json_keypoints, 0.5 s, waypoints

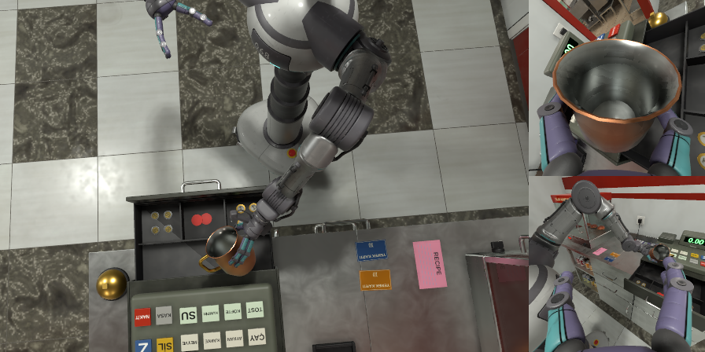R 252 -90 411, 16 97 -18, 99 -15 5, 83, tips 0 -50 96, 8 49 97, -8 49 97. L 506 219 205, 90 -6 -43, -37 -63 -69, 68, tips 0 39 97, 8 -40 97, -8 -41 97. Camera 443 260 1039, -13 -11 -99, -65 76 0
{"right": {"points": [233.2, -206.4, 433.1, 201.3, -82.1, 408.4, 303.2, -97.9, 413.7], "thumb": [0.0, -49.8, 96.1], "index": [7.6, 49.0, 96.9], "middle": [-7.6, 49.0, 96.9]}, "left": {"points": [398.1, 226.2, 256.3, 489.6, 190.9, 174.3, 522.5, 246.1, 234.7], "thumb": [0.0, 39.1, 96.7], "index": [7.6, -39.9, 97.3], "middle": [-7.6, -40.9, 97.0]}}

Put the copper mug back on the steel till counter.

{"right": {"points": [232.9, -206.4, 433.2, 201.1, -82.1, 408.4, 303.0, -97.9, 413.8]}, "left": {"points": [353.7, 287.8, 275.2, 457.9, 267.3, 208.5, 463.5, 334.6, 236.8], "thumb": [0.0, 1.6, 89.8], "index": [7.6, -7.6, 94.2], "middle": [-7.6, -7.3, 94.0]}}
